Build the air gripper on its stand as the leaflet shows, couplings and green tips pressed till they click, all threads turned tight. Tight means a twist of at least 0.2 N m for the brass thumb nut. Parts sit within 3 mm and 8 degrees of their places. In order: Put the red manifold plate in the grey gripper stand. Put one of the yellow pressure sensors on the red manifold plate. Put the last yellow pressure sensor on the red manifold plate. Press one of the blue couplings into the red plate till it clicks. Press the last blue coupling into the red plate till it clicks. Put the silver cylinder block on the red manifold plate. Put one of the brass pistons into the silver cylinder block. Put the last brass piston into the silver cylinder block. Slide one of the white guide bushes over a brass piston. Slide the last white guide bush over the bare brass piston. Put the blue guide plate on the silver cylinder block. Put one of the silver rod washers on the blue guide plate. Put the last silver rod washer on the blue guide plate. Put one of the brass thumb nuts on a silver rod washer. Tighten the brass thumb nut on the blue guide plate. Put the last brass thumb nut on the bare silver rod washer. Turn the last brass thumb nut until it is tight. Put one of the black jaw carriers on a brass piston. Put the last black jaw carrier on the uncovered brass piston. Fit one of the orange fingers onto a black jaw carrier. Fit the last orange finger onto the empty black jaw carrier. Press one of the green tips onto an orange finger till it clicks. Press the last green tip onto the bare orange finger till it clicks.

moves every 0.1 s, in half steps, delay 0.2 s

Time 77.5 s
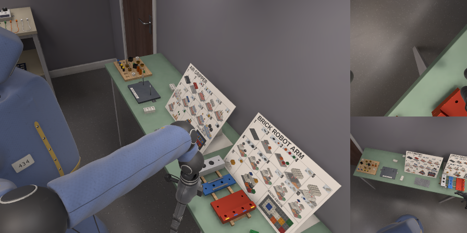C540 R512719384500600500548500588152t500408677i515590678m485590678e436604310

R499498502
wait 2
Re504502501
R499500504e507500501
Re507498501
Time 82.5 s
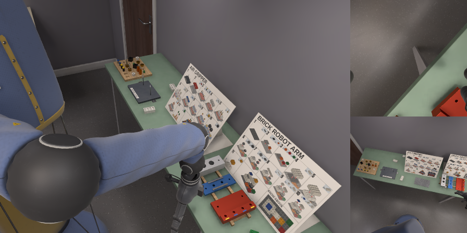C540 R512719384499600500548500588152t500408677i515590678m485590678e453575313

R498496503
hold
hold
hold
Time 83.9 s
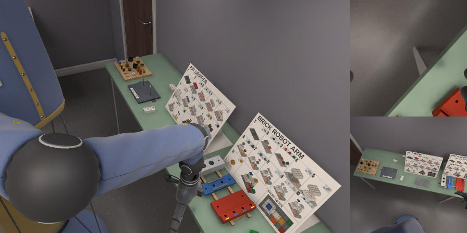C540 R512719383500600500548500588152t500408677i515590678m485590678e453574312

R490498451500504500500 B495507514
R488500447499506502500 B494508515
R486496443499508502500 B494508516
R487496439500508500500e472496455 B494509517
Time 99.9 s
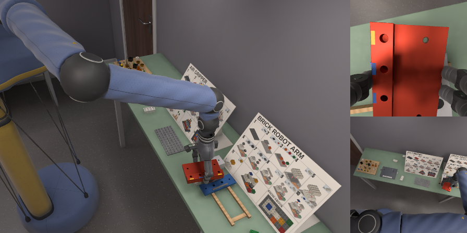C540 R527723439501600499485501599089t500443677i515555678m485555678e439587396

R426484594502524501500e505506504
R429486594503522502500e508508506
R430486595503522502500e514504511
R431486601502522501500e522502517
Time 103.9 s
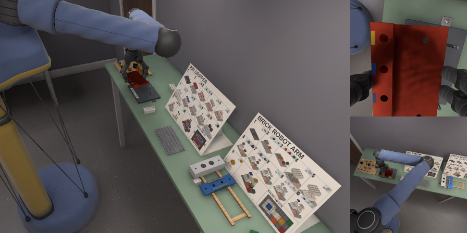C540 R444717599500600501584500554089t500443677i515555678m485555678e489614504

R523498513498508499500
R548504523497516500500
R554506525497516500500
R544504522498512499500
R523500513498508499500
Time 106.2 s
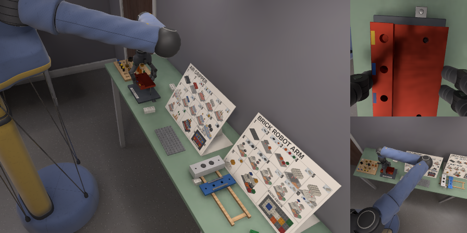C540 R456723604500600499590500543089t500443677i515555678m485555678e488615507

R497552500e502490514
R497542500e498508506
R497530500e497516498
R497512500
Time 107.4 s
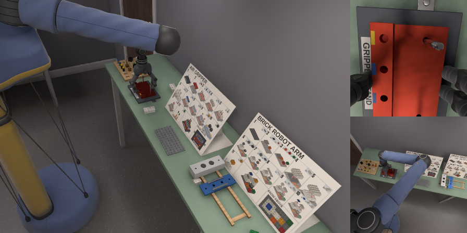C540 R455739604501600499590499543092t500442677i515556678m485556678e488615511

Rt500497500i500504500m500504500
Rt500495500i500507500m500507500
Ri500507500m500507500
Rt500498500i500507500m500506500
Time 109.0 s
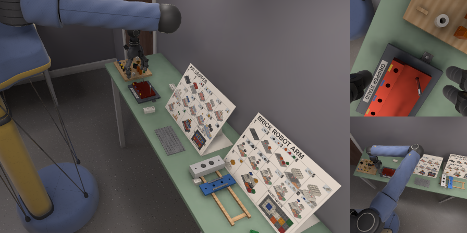C540 R440718626500600499553501585104t500436677i515563678m485563678e488599537

R426456594500430500500e467474606
R426458597500428500500e460474609
R426464597500428500500e456474605
R427472593500432500500e452474600
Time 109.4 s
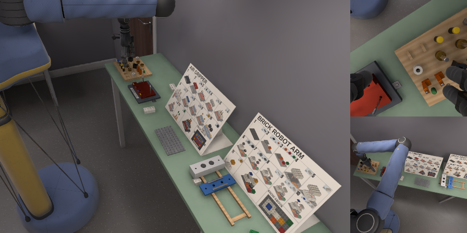C540 R425708647500600499501501600104t500436677i515563678m485563678e480592562

R443486572502444501500e459464582
R460500548502460501500e468458556
R481502524502480501500e485472529
R493498505e496496505
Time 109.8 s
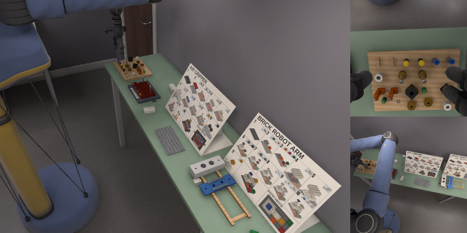C540 R412706663500600499459501591104t500436677i515563678m485563678e471584581

Re503502500
R498500499501500498500
hold
R494500501500500500500
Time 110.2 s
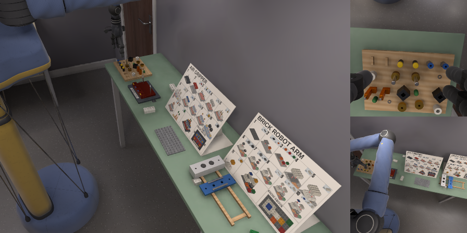C540 R412706664500600500457500590104t500436677i515563678m485563678e470582582

R497496500t500503500i500495500m500496500
R497486500500496500500t500510500i500488500m500488500e501488498
R497474500500490500500t500510500i500488500e499462502
R496464499500480500500t500509500i500488500m500488500e493444505
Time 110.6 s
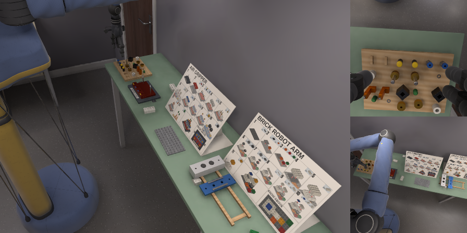C540 R412705664500600500455500589097t500439677i515559678m485559678e470581582

R497456500500470500500t500506500i500488500m500488500e492442504
R496450499500462500500t500504500i500488500m500488500
R498442503500456500500t500507500i500488500m500488500
R498444503498452499500t500511500i500488500m500488500
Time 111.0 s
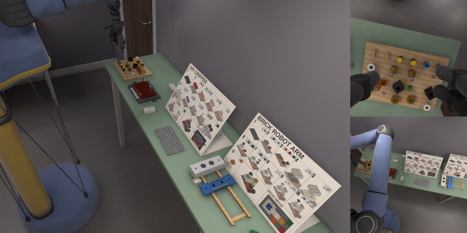C540 R412696664500600500437500578073t500449677i515544678m485544678e468568582

R496452505498454499500t500512500i500488500m500488500
R497462508500454500500t500512500i500488500m500488500
R495472509499452502500t500512500i500488500m500488500e491470505
R495488509498452499500t500512500i500490500m500494500e489476511
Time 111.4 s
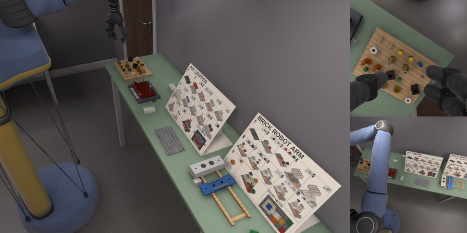C540 R412686665500600500414500551047t500461677i515530678m485530678e467559582

R496504512498452499500t500512500i500495500m500494500e489490514
R494522511500452500500t500503499m500497499e490504515
R495530509500454500500t500512496i500489497m500487497
R497542508500454500500t500503500i500499500m500499500e496530515
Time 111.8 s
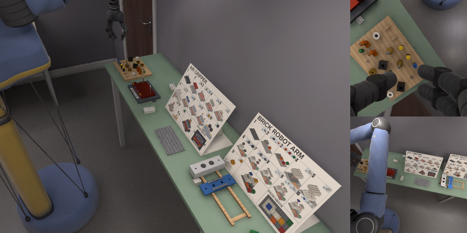C540 R411687668500600500401500516026t500474677i515522678m485522678e464556585

R495550509500452500500t500512496i500492497m500492497e499544514
R497556508501452498500t500498502i500504501m500504501e494536518
R497560508501452498500t500503499i500498499m500497499
R495560506500454500500t500508497i500493498m500492498
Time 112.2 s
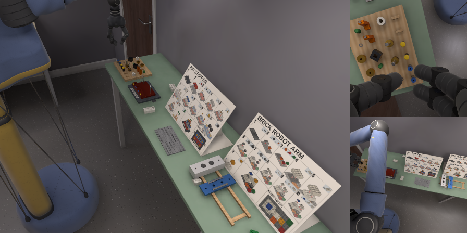C540 R412698669500600499402500479011t500482674i515516676m485516676e463562589

R495560503500452500500t500500501i500500501m500500501
R498562503503452500500t500496503i500505502m500505502
R498562503503454500500
R499558502501454498500e484524523
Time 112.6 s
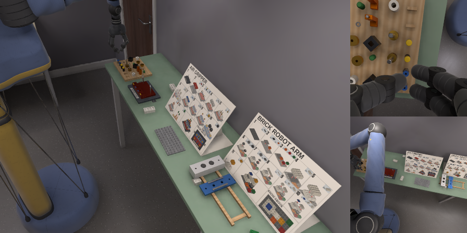C540 R411712671500600499416500445011t500482675i515515677m485515677e461569594

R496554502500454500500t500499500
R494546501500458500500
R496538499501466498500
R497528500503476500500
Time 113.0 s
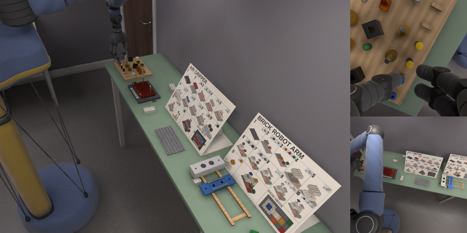C540 R411725671500600499440499420019t500479677i515520678m485520678e457573598

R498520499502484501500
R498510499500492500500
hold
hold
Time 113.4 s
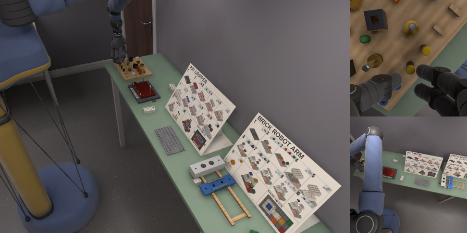C540 R411730671500600500451500413019t500479677i515520678m485520678e456575599

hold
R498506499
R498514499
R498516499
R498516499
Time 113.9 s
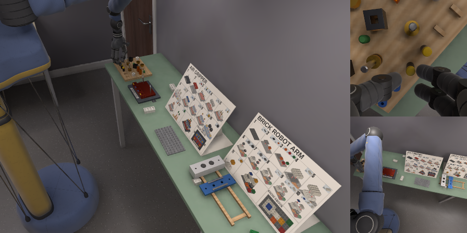C540 R411732671500600500451500413019t500479677i515520678m485520678e456577600

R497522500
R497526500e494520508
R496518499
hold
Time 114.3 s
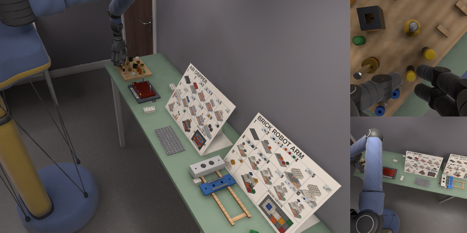C540 R412737671500600500451500413019t500479677i515520678m485520678e456580601

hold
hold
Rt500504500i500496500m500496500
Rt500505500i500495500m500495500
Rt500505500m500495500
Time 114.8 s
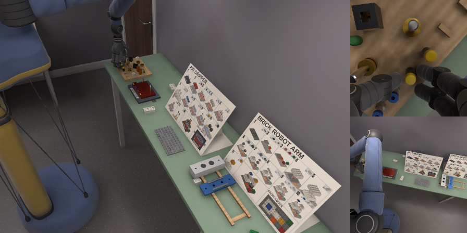C540 R411738671500600500451500413018t500479677i515520678m485519678e455581601

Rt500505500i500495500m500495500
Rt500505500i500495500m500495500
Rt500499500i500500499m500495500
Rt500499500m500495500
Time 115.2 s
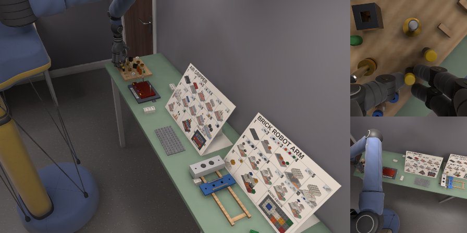C540 R411738671500600500451500413007t500485677i515516679m485513678e455581601

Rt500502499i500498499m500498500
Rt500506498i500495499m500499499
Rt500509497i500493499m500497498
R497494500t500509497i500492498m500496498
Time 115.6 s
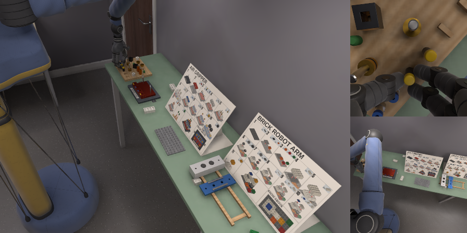C540 R411738671500600500451500413005t500485677i515516678m485509678e455581601

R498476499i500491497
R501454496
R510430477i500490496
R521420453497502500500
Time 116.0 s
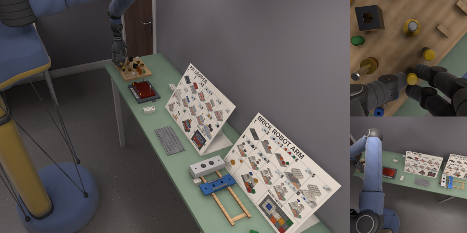C540 R412733670500600500451500413001t500488676i515516679m485506676e456577600

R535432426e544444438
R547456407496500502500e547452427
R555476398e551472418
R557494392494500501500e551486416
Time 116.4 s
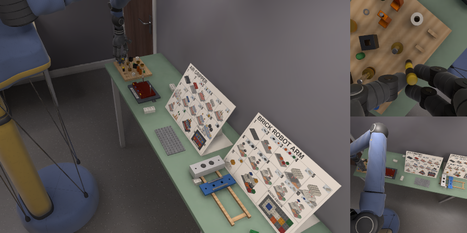C540 R419719656500600499450499413001t500487676i515516679m485506676e466564586

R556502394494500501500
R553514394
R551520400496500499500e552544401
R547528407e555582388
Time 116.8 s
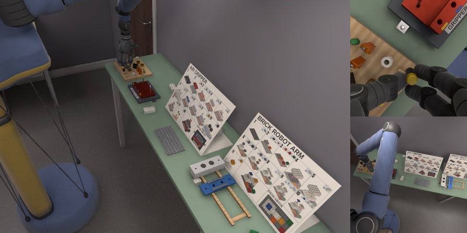C540 R432720632499600497450497413001t500487676i515516679m485506676e477562566

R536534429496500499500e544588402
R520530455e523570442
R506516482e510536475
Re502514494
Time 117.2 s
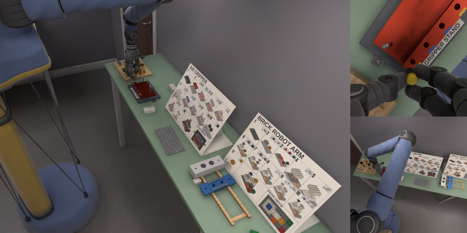C540 R440727616499600494451495413001t500487676i515516679m485506676e486578546

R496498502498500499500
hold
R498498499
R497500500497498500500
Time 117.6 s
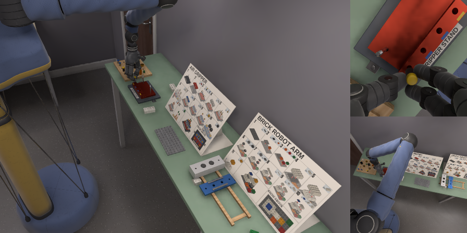C540 R440728616500600493450494413001t500487676i515516679m485506676e486579546

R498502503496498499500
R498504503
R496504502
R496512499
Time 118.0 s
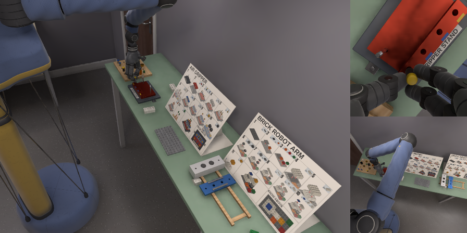C540 R441729616500600492451493413001t500487676i515516679m485506676e486580548

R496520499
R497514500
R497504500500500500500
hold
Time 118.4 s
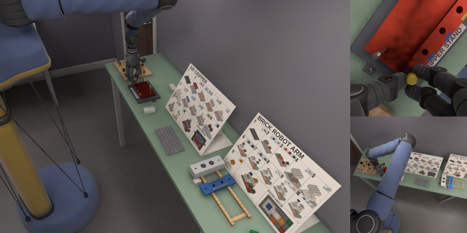C540 R441732616500600491451493413001t500487676i515516679m485506676e485582549

hold
Rt500504498i500492497
Rt500501499i500497499
Rt500499500i500501500m500501500
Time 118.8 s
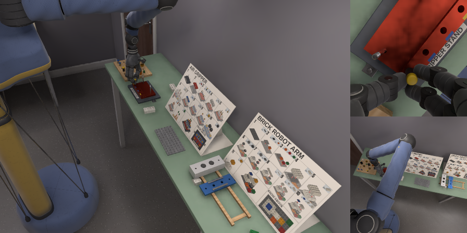C540 R440732616500600492451493413001t500487676i515516679m485506676e485583549

Rt500498500i500502500m500503500
Rt500497500i500503500m500504500
Rt500496500i500504500m500505500
Rt500494500i500505499m500510501
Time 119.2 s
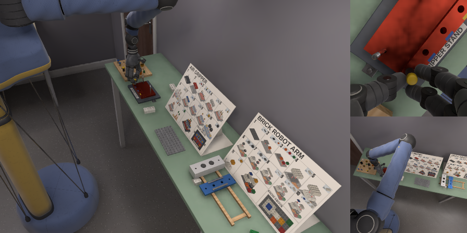C540 R440732616500600492451493413006t500485676i515518679m485508676e485583548

Ri500502499m500510501
Ri500499499
Rm500505501
R497494500t500499500
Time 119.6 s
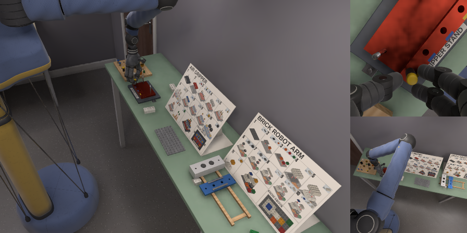C540 R440732616500600492451493413018t500479676i515522678m485518677e485583548

R497478500
R496464502
R491460511
R484464523
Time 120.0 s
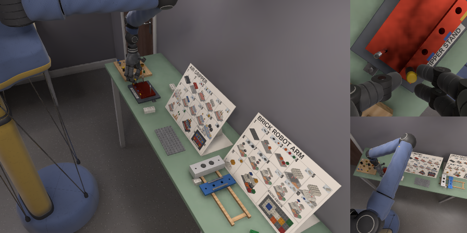C540 R440728616500600492451493413019t500479676i515520678m485520678e486580548

R469470549503500500500
R458478573e480498558
R451486589503500500500e472502575
R443492598504500501500e466506582
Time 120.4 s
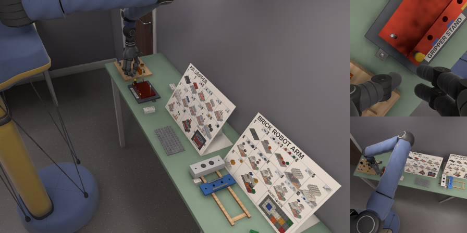C540 R435722626500600493451494413019t500479676i515520678m485520678e483578556

R441498598506500499500e464512581
R444506594506500499500e462518577
R448516589506500499500
R453524580506500499500
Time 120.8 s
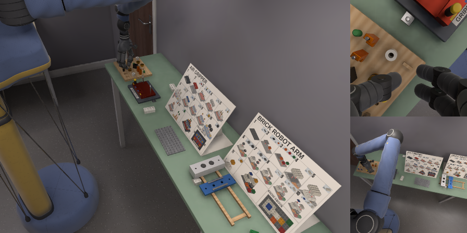C540 R423722648500600496451496413019t500478676i515520678m485520678e474579575

R466528557
R478530531504500498500
R490520513
R498506503503500500500
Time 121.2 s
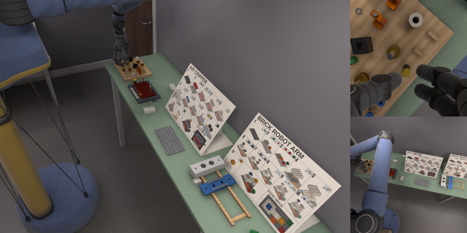C540 R416729661500600498451499413019t500478676i515520678m485520678e467586586

R498498499
hold
hold
R496508502
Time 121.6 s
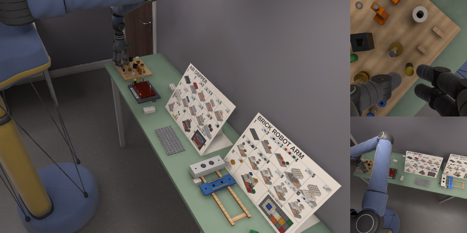C540 R416730661500600499451500413019t500478676i515520678m485520678e467587586

R496516502502500501500
R497516500
R498514499
R496520499
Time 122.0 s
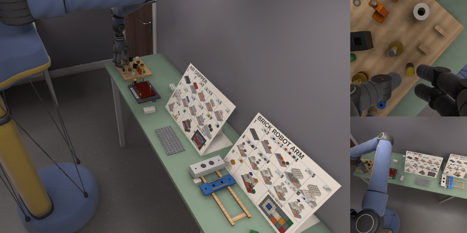C540 R416733662499600500451500413019t500478676i515520678m485520678e467589586

R497526500
R497518500
R497506500500502500500
hold
